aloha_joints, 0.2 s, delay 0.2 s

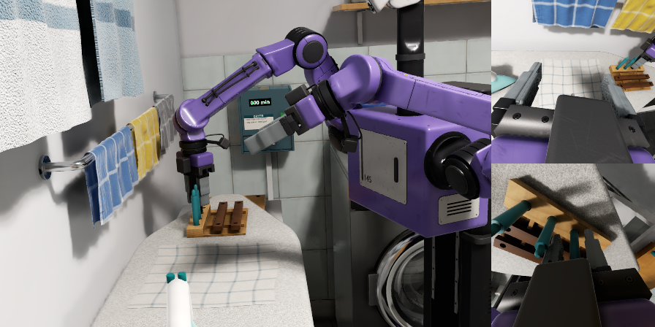R joints 154 -11 -5 96 34 -69 -10, 523 -225 200, 0 0 -100, 37 -93 0, 36. L joints 162 73 51 124 -60 -53 32, 500 190 420, 72 -51 -47, -57 -82 0, 94. Torso joints 638. Base. Camera 852 1120 612, -32 -92 -23, -94 34 -7
[2.828, 1.276, 0.896, 2.158, -1.046, -0.932, 0.562, 1.00, 2.681, -0.195, -0.096, 1.673, 0.591, -1.213, -0.179, 0.38, 0.638, 0.000, 0.000, 0.000]

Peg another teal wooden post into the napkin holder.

[2.827, 1.276, 0.896, 2.158, -1.046, -0.931, 0.561, 1.00, 2.670, -0.168, -0.072, 1.689, 0.542, -1.166, -0.170, 0.38, 0.639, 0.000, 0.000, 0.000]
